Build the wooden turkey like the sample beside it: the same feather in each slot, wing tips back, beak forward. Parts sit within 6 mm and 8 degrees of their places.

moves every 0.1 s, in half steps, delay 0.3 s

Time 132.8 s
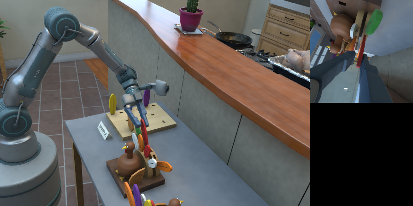C531 R506676499539556427589498546018e422574509

R503426536500486502500
R502456566500476502500
R503492589500468502500
R504510599500462502500
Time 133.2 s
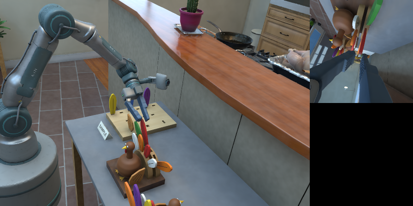C531 R506666500541556428588498548018e417571507

R502512595500462502500
R501510588500462502500
R501510584502462502500
R499510582502462502500
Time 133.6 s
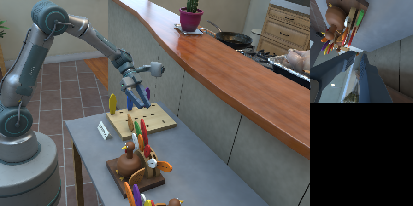C531 R508662521557556440573500569018e411570511

R499510580502462502500
R501510582502460504500
R501510580502462504500
R499508578502462502500
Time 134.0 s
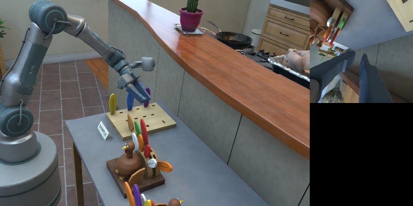C531 R508665537569557455554501584018e409570513

R499508578502462502500
R497508580502462502500
R497510582502462502500
R499510582500462504500
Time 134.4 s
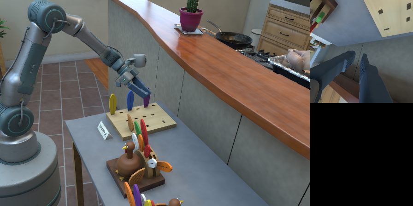C531 R509667554577559476528502596018e408570515

R499510582500462504500
R497508586502460502500
R497510588502460502500
R496510592502462504500
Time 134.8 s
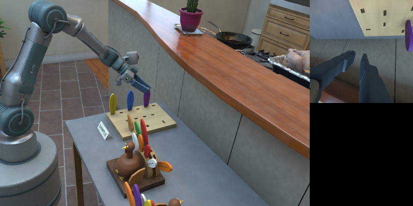C531 R508670575579561501497502600018e409571518

R498512596502464504500
R498514590502466502500
R499518578502470502500
R500522548502482500500
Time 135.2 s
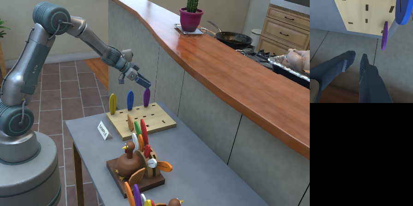C531 R508673592575563521472502596018e411573521

R502524522502492500500
R501512506
hold
hold
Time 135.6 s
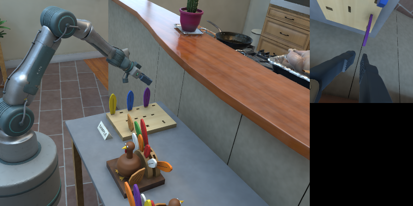C531 R508678608568564536453501588018e415579527

R498498498
R498502498
R498524498500498500500
R500544498
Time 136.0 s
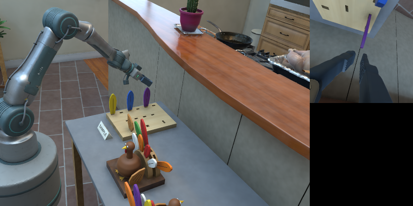C531 R508679609568564537452500588018e416579527

R500550498500498502500
R498542498
R498528496
R498520496500500498482
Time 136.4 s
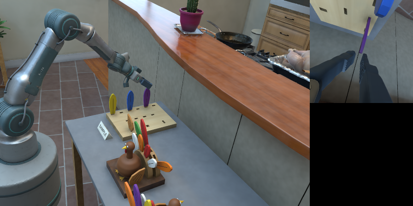C531 R508685609567564537452500588018e418581529

R498508496
R498500496
R500496496
hold
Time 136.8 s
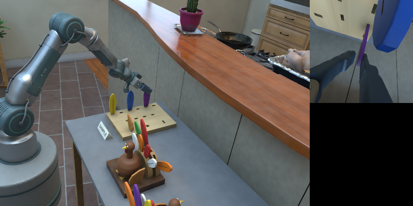C531 R509692608567565537451500587018e420584532

hold
hold
hold
hold
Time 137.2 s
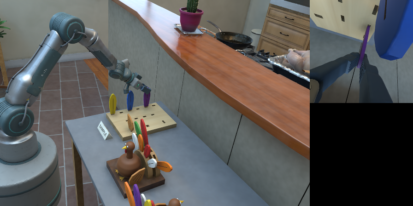C531 R509693608567564537451500587007e421585532

R498476498
R498450498
R498432496500502500500
R499430486500504502500
R504444450502512504500
R511462411501522506500
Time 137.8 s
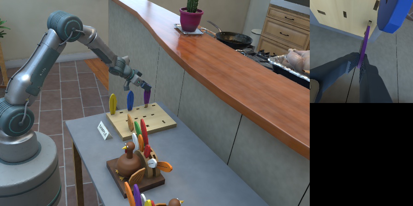C531 R509684608567564537452500588007e418581528

R515476389501526508500
R515482387501528508500
R515486387503532508500
R513486387503534510500
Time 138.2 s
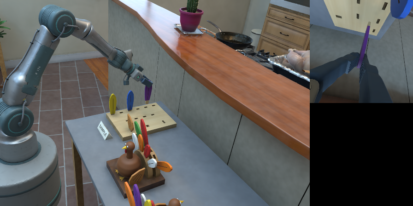C531 R511676595568566530461497592007e415576522

R514486385501534510500
R514484385501534510500
R514484385501536510500
R511484387503536512500
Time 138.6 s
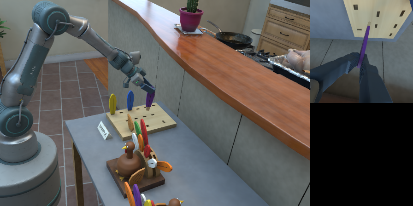C531 R514673571569571517483493598007e412570512

R511484387503536512500
R511484387501538510500
R511482389501538510500
R511482389501536510500
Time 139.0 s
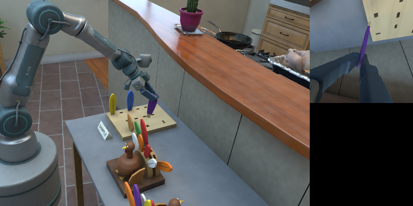C531 R518670543564577499513490599007e410566501

R513482389503536510500
R511484389503538510500
R511484389501536510500
R511482389501536510500
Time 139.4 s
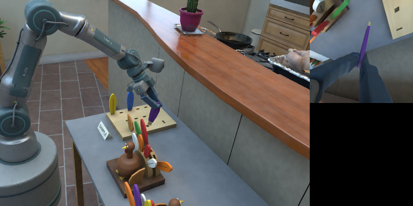C531 R521667522556581486537490593007e410566497

R511482387501534510500
R509482386501534510500
R509482388501532510500
R511482391501532510500
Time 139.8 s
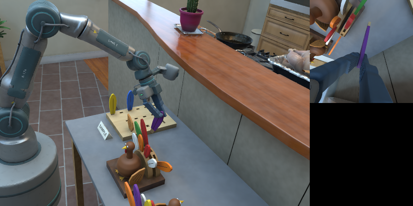C531 R524663495542587474563493577007e414566490

R511482391501530508500
R509488394501528508500
R501512422500524506500
R494536453500518504500
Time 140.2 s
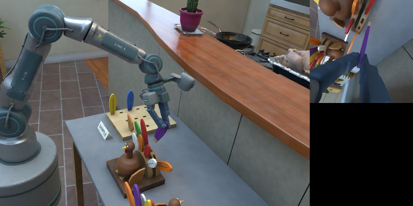C531 R527660472528590467580497560007e420568484

R491540485500510502500
R492530501
R494514505
R496502504
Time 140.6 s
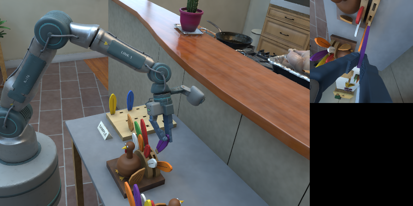C531 R527665460520591465587500549007e425571481

R496498502500500500500
hold
R498500500
R500508504502500502500
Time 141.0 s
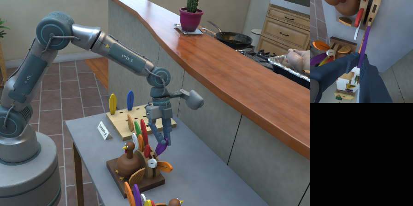C531 R526668461520591464588500548007e426571481

R499518508504500504500
R497522508
R493518507
R491516507
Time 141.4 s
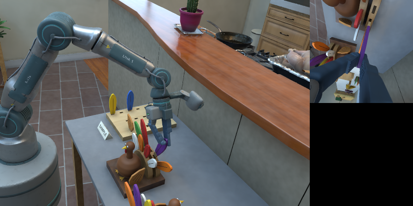C531 R526671462518592465588501548007e428572482

R491518509
R491520509
R493516507
hold
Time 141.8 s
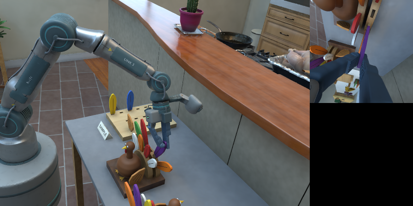C531 R526675464518592465588501548007e428573482

R496502500
hold
hold
R496502500500500500511
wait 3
